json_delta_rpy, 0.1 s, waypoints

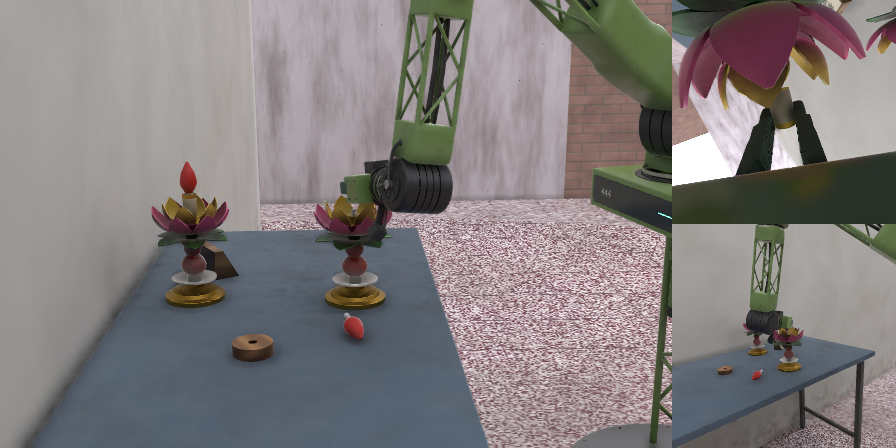R 745 -21 978, 18 -96 -19, 98 18 1, 25. Base. Camera 1171 1495 1333, -24 -93 -26, -97 26 -2

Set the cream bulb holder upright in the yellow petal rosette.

{"arm": {"position": {"x": -0.8, "y": -1.2, "z": -2.6}, "rotation": {"roll": 0.5, "pitch": 0.1, "yaw": -0.1}, "grip": 0.19}, "base": {"forward": 0.4, "left": -0.1, "turn_left": 0.0}}
